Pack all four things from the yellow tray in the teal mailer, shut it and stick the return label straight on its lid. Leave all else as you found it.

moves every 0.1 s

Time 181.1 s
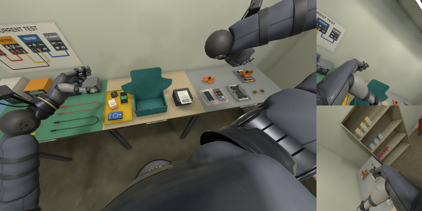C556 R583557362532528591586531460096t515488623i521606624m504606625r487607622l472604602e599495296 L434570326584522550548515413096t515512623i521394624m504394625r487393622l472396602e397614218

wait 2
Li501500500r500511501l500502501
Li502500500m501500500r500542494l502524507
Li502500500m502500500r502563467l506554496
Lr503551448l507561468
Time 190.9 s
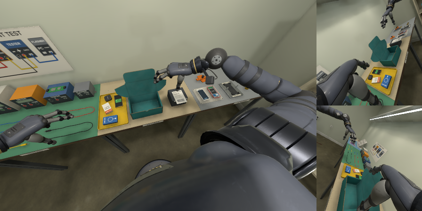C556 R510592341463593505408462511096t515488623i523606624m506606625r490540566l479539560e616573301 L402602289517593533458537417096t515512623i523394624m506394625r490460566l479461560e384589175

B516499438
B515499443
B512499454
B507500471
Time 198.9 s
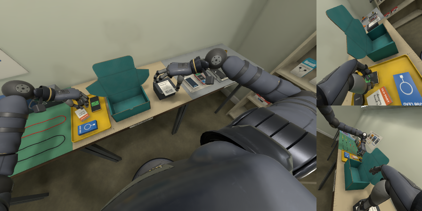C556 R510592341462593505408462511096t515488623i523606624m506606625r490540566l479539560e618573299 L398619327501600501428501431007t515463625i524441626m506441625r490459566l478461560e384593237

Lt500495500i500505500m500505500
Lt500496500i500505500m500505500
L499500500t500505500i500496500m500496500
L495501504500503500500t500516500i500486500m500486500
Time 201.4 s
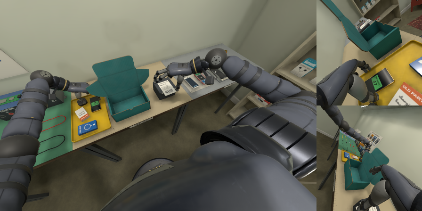C556 R510592341462593505408462511096t515488623i523606624m506606625r490540566l479539560e618573299 L398630346501600500410501456071t514496625i524410626m506411625r490459566l478461560e396583264

L499520499
L500518500
L499516500
L497510499
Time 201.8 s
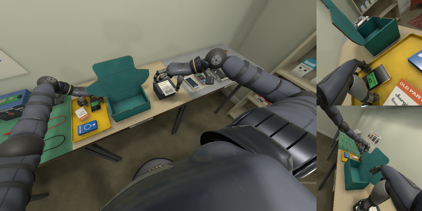C556 R510592341462593505408462511096t515488623i523606624m506606625r490540566l479539560e618573299 L398637346501600500410501456071t514496625i524410626m506411625r490459566l478461560e398585264

L495503497
L493500496
L493501497t501495500i500502500m500504500r500500499l500500499
L497502499t501489500i499505500m500507499r500500497l501500497
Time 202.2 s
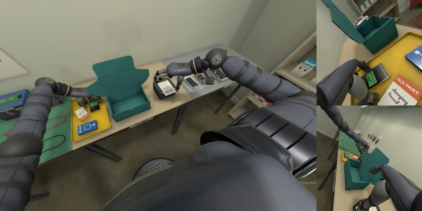C556 R510592341462593505408462511096t515488623i523606624m506606625r490540566l479539560e618573299 L395637345501600500410501456068t515494625i524411626m506412625r490459566l478461559e397584264

L502503501t501487500i499507500m500508499
Lt500491500r500500497l501499497
Lt500506500i501496500m500494501r500500502l500500502
Lt500509499r500500502l500500502
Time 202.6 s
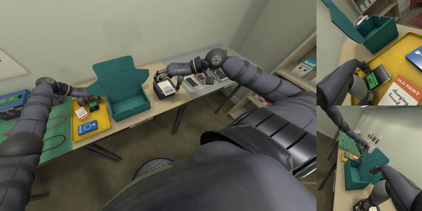C556 R510592341462593505408462511096t515488623i523606624m506606625r490540566l479539560e617573299 L396637345500600500410500456062t515491625i523414626m506414625r490459564l479461558e397584264

Lt500510499l500501502
Lt500499499i500503499m500505500r500500501l500500501
Lt500495500i500504500m500505500
Lt500493500i500504500
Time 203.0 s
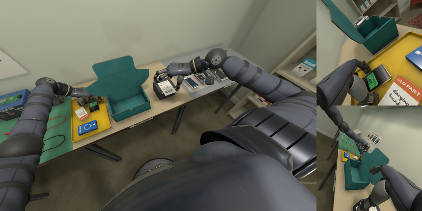C556 R510592341462593505408462511096t515488623i523606624m506606625r490540566l479539560e617573299 L396637345501600501410501456065t515495624i524415625m506416625r490459566l478461559e398584264

Lt500493500i500506500m500505500
Li500505500m500505500
Lt500494500i500505500m500505500
L501503500t500494500i500505500m500505500
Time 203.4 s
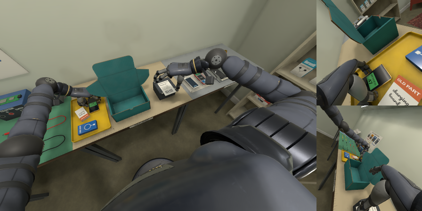C556 R510592341462593505408462511096t515488623i523606624m506606625r490540566l479539560e617573299 L396637345501600500410501456056t515491624i524419625m506420625r490459566l478461559e398584264

Lt500499500i500505500m501500500
Lt500494500i500502500m500501500
Lt501485499i499505499m500505499r500500498l501500498
Lt501476497i499509499m499510498r500500497
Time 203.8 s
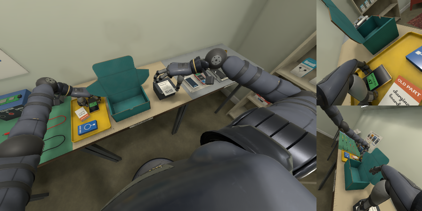C556 R510592341462593505408462511096t515488623i523606624m506606625r490540566l479539560e617573299 L396637345501600500410501456055t515490624i524420625m506421625r490459565l479461559e398584264

Lt502475497i499511499m500511498l501500497
Lt502474496i499512498m500512497r500500497
Li499513498r500500497l501500498
Ll501500498
Lr500500497l500500498
hold
L500502500r500499497l500500498
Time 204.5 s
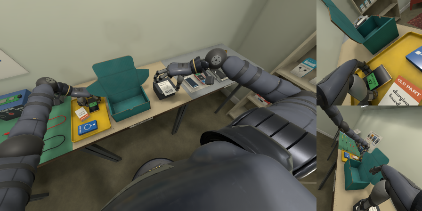C556 R510592341462593505408462511096t515488623i523606624m506606625r490540566l479539560e617573299 L396637345501600500410501456052t515489624i524421625m506421625r490460559l479461554e398584264

L500497499
L500491499
L500484500r500499498l500499499
L499479498500499500500
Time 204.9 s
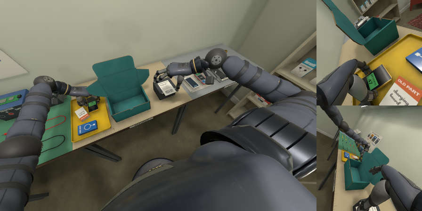C556 R510592341462593505408462512096t515488623i523606624m506606625r490540566l479539560e618573299 L396635345501600500410501456052t515489624i524421625m507421625r490459558l479461553e397584263

L494469489500495500500
L489462479500490500500r499499499l500499499e474504468
L493467469500485500500e471511455
L502475463500482500500
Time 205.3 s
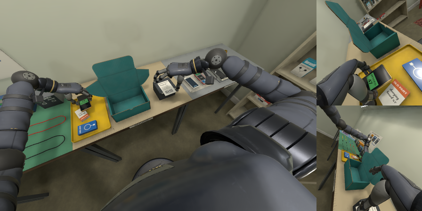C556 R510592341462593505408462511096t515488623i523606624m506606625r490540566l479539560e618573299 L393621337500600500417500444052t515489624i524421625m507421625r490458556l478459551e387586251

L513480460500479500500
L524483460500476500500
L533487464500475499500
L539489473500474499500
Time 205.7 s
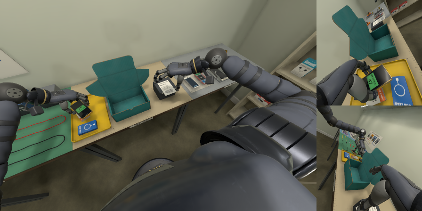C556 R510592341462593505408462511096t515488623i523606624m506606625r490540566l479539560e618573299 L401614320500600501441500419052t515489624i524421625m507421625r489458556l478459551e381593229

L543491485500473499500
L547494499500473499500
L551496511499473499500
L552497520499473500500
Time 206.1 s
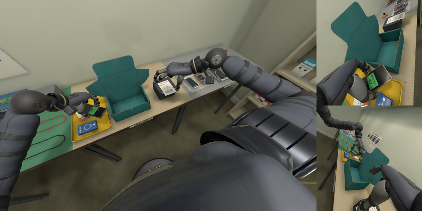C556 R510592341463593505408462511096t515488623i523606624m506606625r490540566l479539560e618573299 L421611319500600501477501403052t515489624i524421625m507421625r489458556l478459551e385598230

L552498525500473500500
L551499528500473500500
L549500530500473500500
L546501531501474500500e546499549
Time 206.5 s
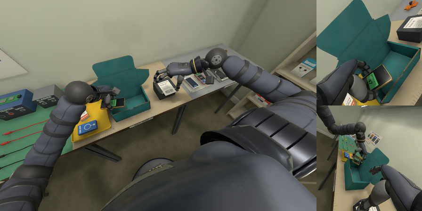C556 R510592341463593505408462511096t515488623i523606624m506606625r490540566l479539560e618573299 L443611330500600500517500401052t515489624i524421625m507421625r489458556l478459551e402603252

L540502529501477500500e535488542
L530502523500482501500e523483533
L518501515500488501500e514486522
L508501506e506494509
